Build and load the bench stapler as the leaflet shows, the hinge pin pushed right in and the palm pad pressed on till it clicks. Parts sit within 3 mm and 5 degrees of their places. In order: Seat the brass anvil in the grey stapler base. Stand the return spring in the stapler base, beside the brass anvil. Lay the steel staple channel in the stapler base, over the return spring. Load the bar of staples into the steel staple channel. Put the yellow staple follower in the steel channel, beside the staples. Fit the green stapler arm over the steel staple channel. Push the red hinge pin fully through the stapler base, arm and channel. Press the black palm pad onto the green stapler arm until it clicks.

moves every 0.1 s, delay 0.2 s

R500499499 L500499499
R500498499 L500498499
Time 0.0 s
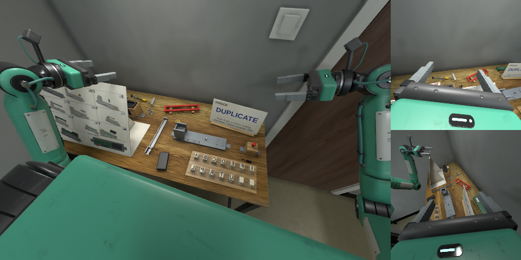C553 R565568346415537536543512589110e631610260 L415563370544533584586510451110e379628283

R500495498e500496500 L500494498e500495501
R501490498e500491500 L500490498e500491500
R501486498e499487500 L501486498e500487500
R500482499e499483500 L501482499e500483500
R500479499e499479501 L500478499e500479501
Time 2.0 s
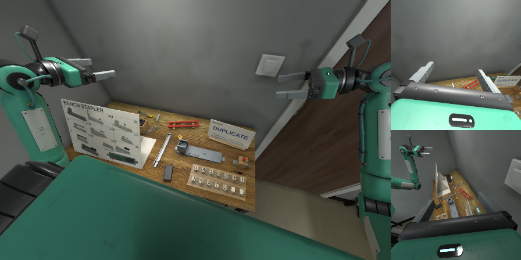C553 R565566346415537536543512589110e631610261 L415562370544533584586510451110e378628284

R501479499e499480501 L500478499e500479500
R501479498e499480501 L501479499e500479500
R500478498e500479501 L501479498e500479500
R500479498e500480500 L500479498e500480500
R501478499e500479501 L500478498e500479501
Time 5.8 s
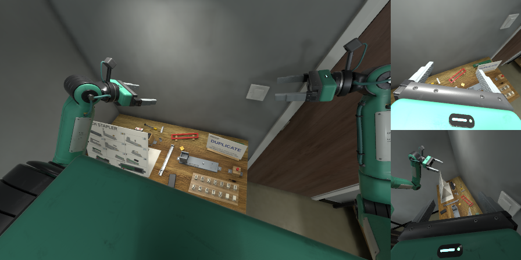C553 R565568346415537536543512589110e631610260 L448590368553556564573509432110e379628284

B501503504
B503511515
B505522530
B508534544
B510543556
B511549564
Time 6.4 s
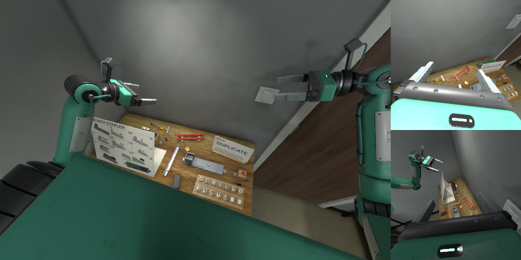C553 R565568347414537537543512589110e630610258 L447589369552556564573510432110e379628286

B511553569
B510553569
B510550566
B509543558
B508535547
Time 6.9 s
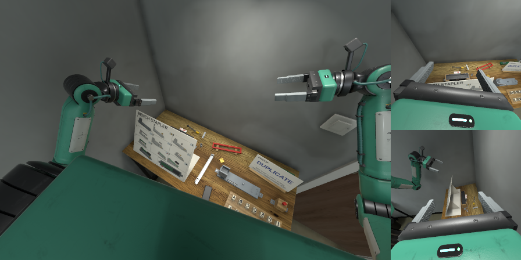C553 R565568346415537536543512589110e634610254 L448590368553556564573509432110e383628284

B506525534
B503514519
hold
hold
hold
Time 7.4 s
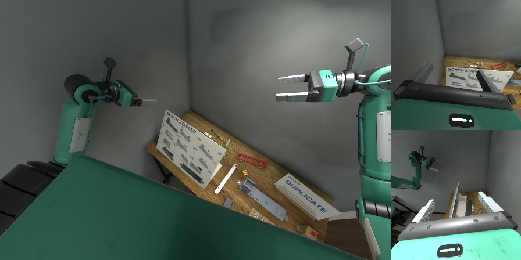C553 R566568346415538536543512589110e633610258 L449590367553556564573509432110e381628283

hold
hold
hold
hold
hold
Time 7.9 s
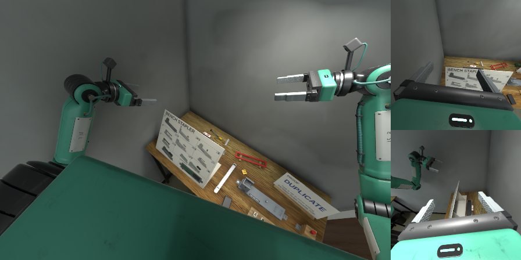C553 R565568346415537536543512589110e631610260 L448590368553556564573509432110e379628283

hold
R501499498
R500503498500500499460
R500510497500499498460
R501522495501497497460
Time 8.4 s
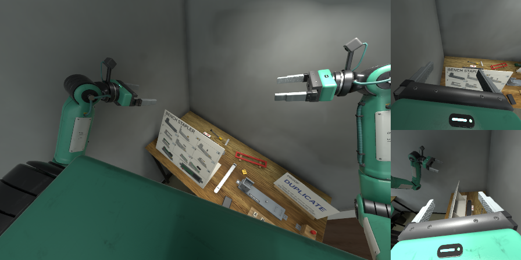C553 R565568346415537536543512589110e630610260 L448590368553556564573509432110e379628284

R503534492501496495470
R503544490500495494500
R503549490500495493500
R504551490501494492500
R504552490501494492500e497513483
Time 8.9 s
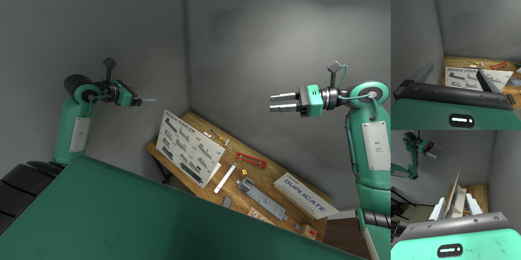C553 R566588343416545530537507592052e631616251 L448590368553556564573509432110e379628284

R503552490500494492500e495512485
R503550491500494492500
R504550490500493492500
R504552489500493492500
R504552490500493493500
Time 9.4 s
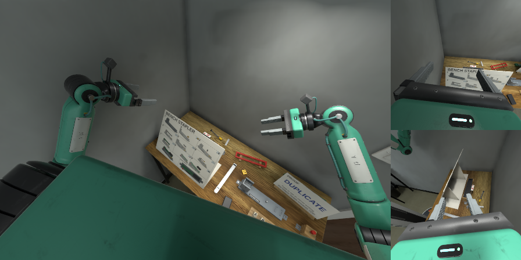C553 R568614339420556522528502596052e630621244 L448590368553556564573509432110e379628284

R504551490500494493500
R504551490500494492500
R505551490500493492500e494508495
R505550490500492492500
R504551489500492492500
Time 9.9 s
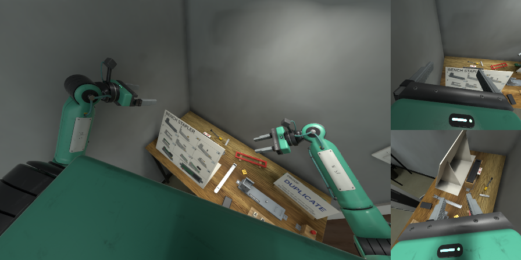C553 R571646333427567511514499599052e628625237 L448590368553556564573509432110e379628284

R504550490500493492500
R504550490499493493500
R505551491499492493500
R504551491500492492500e489508505
R504549492500492492500e488509506
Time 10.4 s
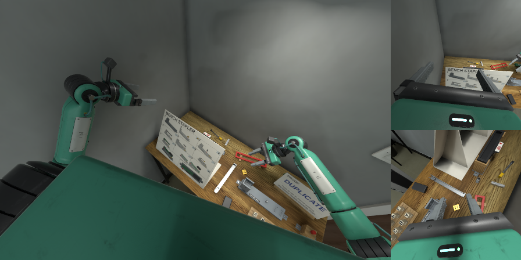C553 R573674328436577500498499600052e625628237 L448590368553556564573509432110e379628284

R503546493500493493500
R503538495500494494500
R502525496500496496500
R501514497500498498500
R501505498
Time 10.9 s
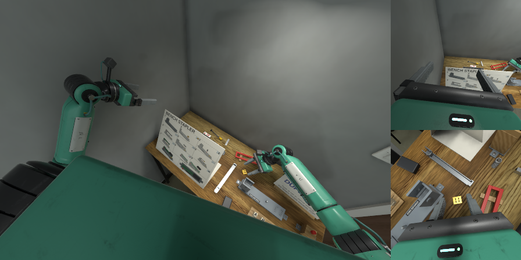C553 R575696325445583492486500599052e621631239 L448590368553556564573509432110e379628284

hold
hold
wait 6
R499501499
R498504499
R497508499
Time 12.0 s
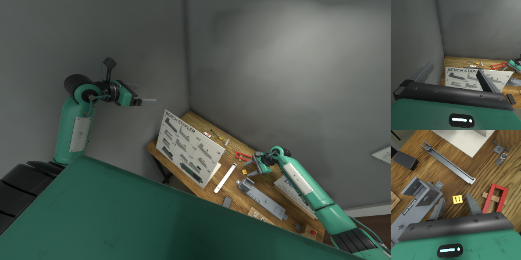C553 R575698325446584492485500599052e620632239 L448590368553556564573509432110e379628284

R497511499
R497512499
R498511499
R499508499
R500504499
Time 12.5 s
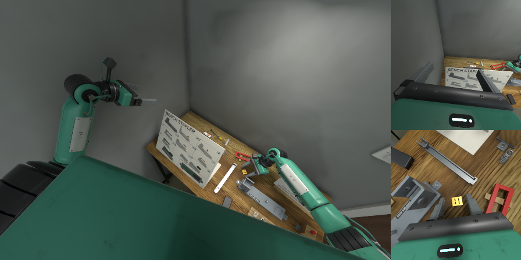C553 R573704325446584492485500599052e617633240 L448590368553556564573509432110e379628284

hold
hold
hold
R500500499500499500460
R500500499500499500460
R500499500500500500460
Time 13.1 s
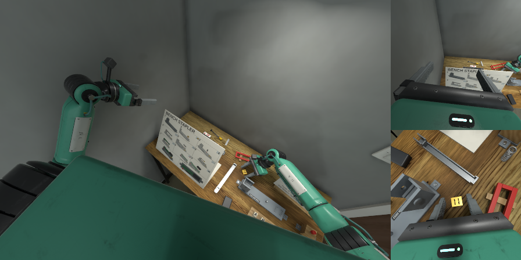C553 R573706325446584492485500599050e617634241 L448590368553556564573509432110e379628284

hold
hold
hold
R501495498
R501491498502501499500
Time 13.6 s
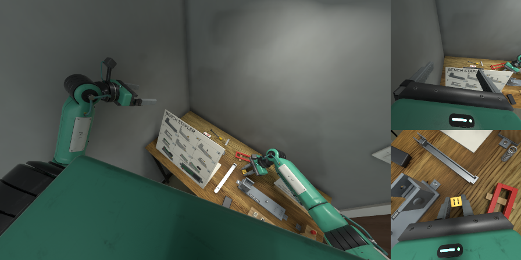C553 R573706325446584492485500599027e616634241 L448590368553556564573509432110e379628284

R504485497505502498500
R506480496508504498500
R509478494512507498500
R511479491514508498500e513496461
R513482490515509499500
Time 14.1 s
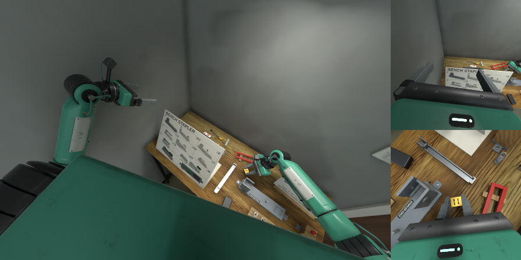C553 R575699324448586502490491599027e621632235 L448590368553556564573509432110e379628284

R513486489516510500500
R513489487516511501500
R513491486515511502500
R512493486514511503500
R512494485513512504500
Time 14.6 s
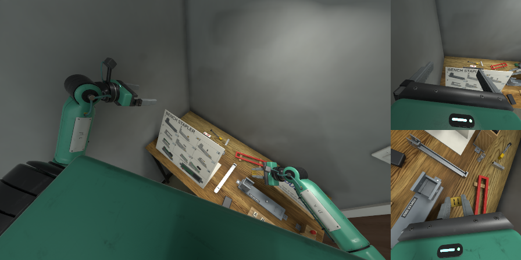C553 R582691318453581535508464593027e627629212 L448590368553556564573509432110e379628284

R511494484512513506500
R510493484512513507500
R510494484511513507500
R509494484509513509500
R509494484507514510500
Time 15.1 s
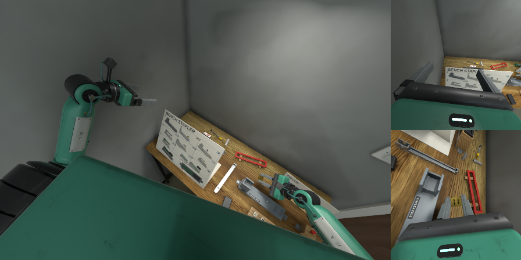C553 R588688311458565563533446577027e627624190 L448590369553556564573509432110e379628284

R509494485506514510500e489496474
R508495484505514511500e487498475
R508496484504514511500
R508496485502515511500
R508496486501515511500
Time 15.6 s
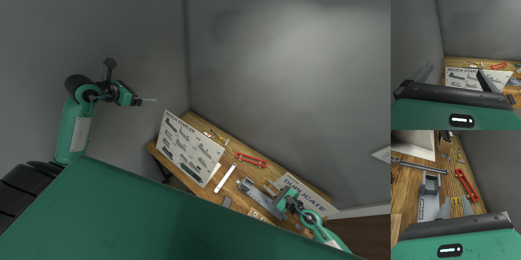C553 R594685302467548581564448556027e621621172 L448590369553556564573509432110e379628284

R508497486500515511500
R507497487500515511500
R506497488499515511500e518481497
R506498488498515510500e541468510
R509499488496514510500
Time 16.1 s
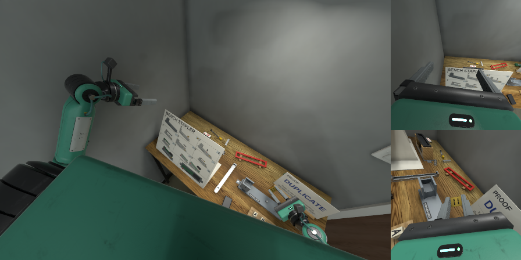C553 R598683295481543588585463537027e615620164 L448590369553556564573509432110e379628285

R509500487496515510500
R507500487495515509500
R505500486495515509500
R506502488494515509500
R506503488494515508500
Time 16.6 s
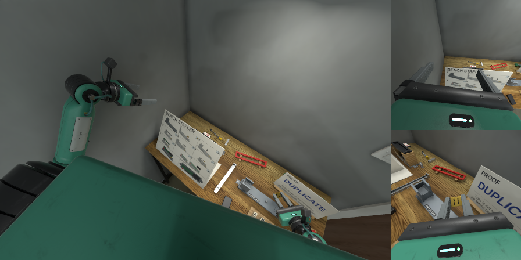C553 R602684289498548588597481513027e630607168 L448590369553556564573509432110e379628284

R506503490494515507500
R506505489493515507500
R505505490492516507500
R504506490492516507500
R504507491492515506500
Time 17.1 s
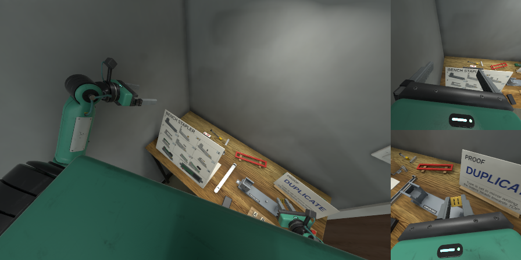C553 R606686283515560579599496485027e633604169 L448590369553556564573509432110e379628284

R504508491492515506500
R504508491491515506500
R504508492491515505500
R503508493491515504500
R502508493491515504500
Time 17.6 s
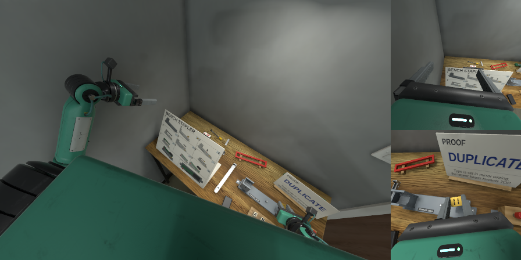C553 R608691278529575559589502454027e632608172 L448590369553556564573509432110e379628285

R501509494492512504500
R501510495494509503500
R501509496496505501500
R500506498499502500500
R500503499500501500500
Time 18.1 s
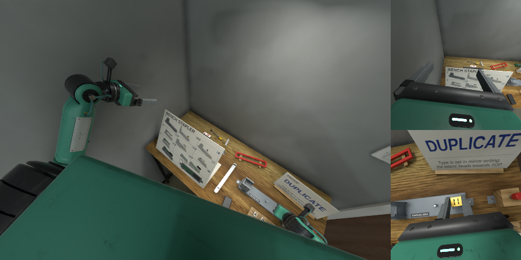C553 R609696275534584543578500438027e629614175 L448590369553556564573509432110e379628284

hold
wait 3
R500500499
R499502499
R499503498
R499504498500501501500
